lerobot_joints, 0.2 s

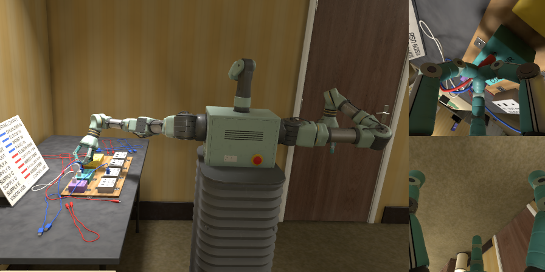R joints 97 101 -67 128 -134 150 150, 232 -474 274, 0 0 -100, 100 0 0, 142, tips 0 -82 147, 71 41 147, -71 41 147. L joints 74 26 84 45 -73 -101 112, 349 720 85, -49 27 -83, 71 -43 -56, 1, tips 0 9 130, 8 -2 134, -8 -1 134. Torso joints 310. Base. Camera -1247 273 719, 96 -10 -27, -8 -99 7
{"right_j1.pos": 97.0, "right_j2.pos": 100.5, "right_j3.pos": -67.4, "right_j4.pos": 128.4, "right_j5.pos": -133.5, "right_j6.pos": 150.0, "right_j7.pos": 149.6, "right_grip.pos": 100, "right_thumb_x.pos": 0.0, "right_thumb_y.pos": -81.8, "right_thumb_z.pos": 146.7, "right_index_x.pos": 70.7, "right_index_y.pos": 40.8, "right_index_z.pos": 146.7, "right_middle_x.pos": -70.7, "right_middle_y.pos": 40.8, "right_middle_z.pos": 146.7, "left_j1.pos": 73.5, "left_j2.pos": 26.1, "left_j3.pos": 83.9, "left_j4.pos": 45.2, "left_j5.pos": -72.7, "left_j6.pos": -100.7, "left_j7.pos": 112.2, "left_grip.pos": 1, "left_thumb_x.pos": 0.0, "left_thumb_y.pos": 9.2, "left_thumb_z.pos": 130.3, "left_index_x.pos": 8.0, "left_index_y.pos": -1.5, "left_index_z.pos": 134.0, "left_middle_x.pos": -8.3, "left_middle_y.pos": -1.4, "left_middle_z.pos": 134.1, "t1.pos": 310.4, "forward.pos": 0.0, "left.pos": 0.0, "turn_left.pos": 0.0}

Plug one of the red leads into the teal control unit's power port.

{"right_j1.pos": 97.0, "right_j2.pos": 100.5, "right_j3.pos": -67.4, "right_j4.pos": 128.4, "right_j5.pos": -133.5, "right_j6.pos": 150.0, "right_j7.pos": 149.6, "right_grip.pos": 100, "right_thumb_x.pos": 0.0, "right_thumb_y.pos": -81.8, "right_thumb_z.pos": 146.7, "right_index_x.pos": 70.7, "right_index_y.pos": 40.8, "right_index_z.pos": 146.8, "right_middle_x.pos": -70.7, "right_middle_y.pos": 40.8, "right_middle_z.pos": 146.8, "left_j1.pos": 73.0, "left_j2.pos": 25.8, "left_j3.pos": 84.0, "left_j4.pos": 45.8, "left_j5.pos": -72.5, "left_j6.pos": -100.2, "left_j7.pos": 111.6, "left_grip.pos": 0, "left_thumb_x.pos": 0.0, "left_thumb_y.pos": 6.3, "left_thumb_z.pos": 128.0, "left_index_x.pos": -4.9, "left_index_y.pos": 3.3, "left_index_z.pos": 124.7, "left_middle_x.pos": 4.3, "left_middle_y.pos": 2.2, "left_middle_z.pos": 125.0, "t1.pos": 310.4, "forward.pos": 0.0, "left.pos": -0.1, "turn_left.pos": 0.0}
